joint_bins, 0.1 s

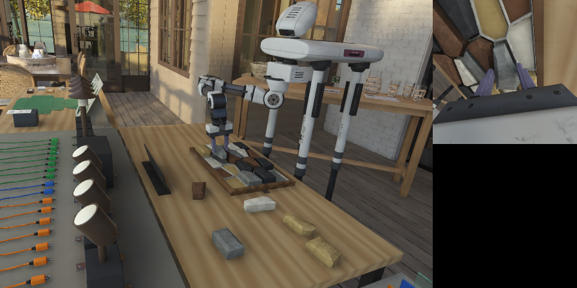R joints 36 95 -89 117 103 -91 -6, 609 160 71, -15 -3 -99, 99 -5 -15, 48. Torso joints 584. Base. Camera 1189 1297 564, -41 -84 -35, -91 41 8

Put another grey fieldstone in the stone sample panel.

128 127 126 128 126 130 128 86 128 128 128 128
